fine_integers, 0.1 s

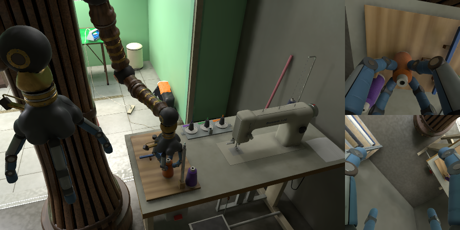R 678 -2 553, 0 0 -100, 0 100 0, 195, tips 0 -110 179, 109 0 179, 0 109 179, -109 0 179. L 420 413 99, 0 0 -100, -72 -69 0, 39, tips 0 28 178, 29 -1 178, -1 -30 178, -30 1 178. Base. Camera 1165 37 1010, -71 37 -60, 45 89 3
67848,-245,55285,-5,-31395,33,19540,0,-10957,17894,10937,2,17900,0,10938,17899,-10937,2,17900,41962,41265,9926,-28854,12371,-44,3906,0,2829,17819,2866,-70,17807,-66,-3038,17795,-3009,52,17785,0,0,0

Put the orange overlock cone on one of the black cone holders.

67818,-267,55299,-4,-31407,20,19540,0,-10955,17894,10935,2,17900,0,10935,17901,-10935,2,17900,41961,41252,10004,-28852,12371,-45,2451,0,1560,17180,915,-34,16863,-15,-1058,16842,-1104,30,16842,2,-7,-2
